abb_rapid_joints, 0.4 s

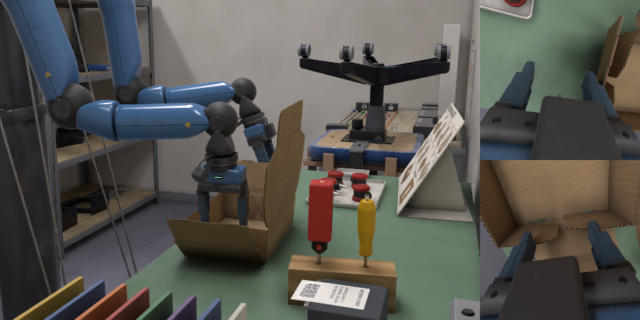R joints -9 11 81 4 -91 -80, 497 -129 89, 0 7 -100, 100 -1 0, 77. L joints 10 -2 99 7 -77 -10, 504 263 122, 38 -6 -92, -1 -100 6, 70. Torso joints 802. Base. Camera 874 -1248 486, -28 93 -22, 96 29 0
T_ROB_R: MoveAbsJ [-9.4,10.9,81.2,4.2,-91.3,-80.0], vmax, fine, tool0;
T_ROB_R: g_MoveTo 76.6;
T_ROB_L: MoveAbsJ [10.0,-1.6,99.3,7.4,-76.6,-10.4], vmax, fine, tool0;
T_ROB_L: g_MoveTo 69.5;
Set_torso [801.6];
Set_base [0.0,0.0,0.0];

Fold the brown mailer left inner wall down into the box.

T_ROB_R: MoveAbsJ [-9.3,11.1,79.4,4.2,-89.8,-80.3], vmax, fine, tool0;
T_ROB_R: g_MoveTo 77.4;
T_ROB_L: MoveAbsJ [4.4,-2.1,101.0,15.1,-77.6,-2.8], vmax, fine, tool0;
T_ROB_L: g_MoveTo 69.6;
Set_base [-0.1,-0.1,0.0];
